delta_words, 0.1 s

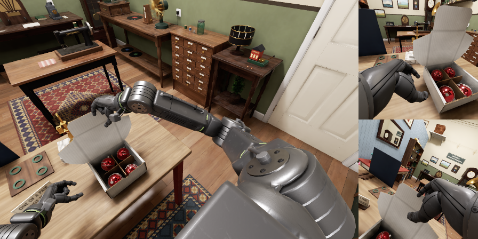R -263 379 381, -49 87 -5, -75 -39 53, 28, tips 13 11 104, 13 67 105, 5 37 63, -9 33 55, -18 33 50. L -346 549 215, 45 74 49, 74 0 -68, 24, tips 12 -14 104, 13 -65 105, 5 -37 62, -9 -34 55, -18 -33 50. Base. Head -43 45. Camera 691, 0 71 71, 100 0 0

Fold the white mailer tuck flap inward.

R left 23 up 18 away 31 tipnear 2 cw 7 tipleft 4 close 1t500500500i500500500m500500500r500500500l500500500 L right 28 down 31 away 37 tipnear 1 cw 3 tipleft 1 close 1t500499500i499500500m500500500r500500499l500500499
